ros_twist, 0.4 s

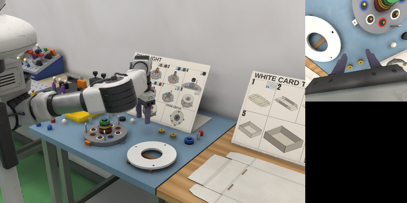R 690 -140 97, 0 1 -100, 34 94 1, 57. Base. Camera -219 -927 668, 72 58 -38, 62 -78 -2

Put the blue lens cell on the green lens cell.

twist: {linear: {x: 0.106, y: -0.200, z: -0.040}, angular: {x: -0.01, y: -0.01, z: -0.32}}
gripper: {position: 0.057}
cmd_vel: {linear: {x: 0.000, y: 0.000}, angular: {z: 0.000}}
